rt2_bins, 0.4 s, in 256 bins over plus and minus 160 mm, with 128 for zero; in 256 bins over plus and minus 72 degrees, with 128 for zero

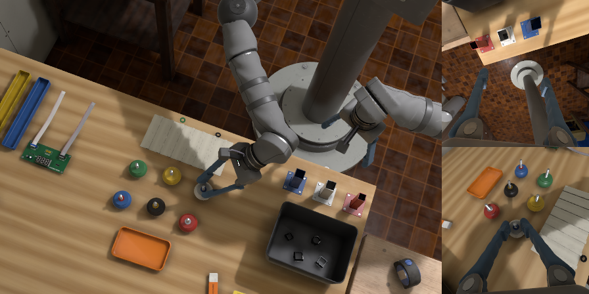R 743 -86 49, 56 -43 -71, -61 -79 0, 25. L 472 158 150, 0 0 -100, -24 -97 0, 124. Camera 1110 132 1492, -31 -16 -94, -55 83 4

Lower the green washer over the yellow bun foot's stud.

0 125 124 146 130 127 127 204 128 128 128 128 128 128 0
